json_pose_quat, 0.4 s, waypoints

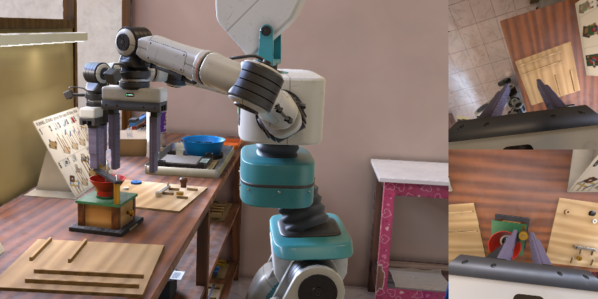R 545 -101 170, 0 0 -100, -26 -97 0, 34. L 370 370 273, 0 0 -100, 97 -24 0, 75. Base. Camera 170 1712 573, 1 -98 -19, -100 -1 3
{"right": {"position": [0.545, -0.101, 0.170], "rotation": [0.002, -0.992, 0.130, 0.001], "gripper": 0.034}, "left": {"position": [0.370, 0.370, 0.273], "rotation": [0.002, -0.786, -0.618, 0.000], "gripper": 0.075}, "base": [0.000, 0.000, 0.000]}

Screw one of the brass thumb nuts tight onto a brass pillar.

{"right": {"position": [0.545, -0.100, 0.170], "rotation": [0.000, -0.955, -0.295, -0.001], "gripper": 0.013}}
